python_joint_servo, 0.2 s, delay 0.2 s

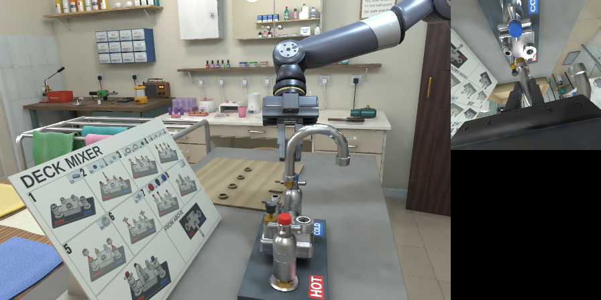R joints -18 45 60 39 75 84, 560 304 214, -12 60 -79, -97 -22 -2, 20. Torso joints 529. Base. Camera 446 941 416, 35 -89 -28, -93 -35 -4
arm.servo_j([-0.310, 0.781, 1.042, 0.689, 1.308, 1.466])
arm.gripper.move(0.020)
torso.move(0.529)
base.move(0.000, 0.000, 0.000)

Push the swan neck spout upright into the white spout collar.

arm.servo_j([-0.325, 0.742, 1.322, 0.951, 1.071, 1.332])
arm.gripper.move(0.000)
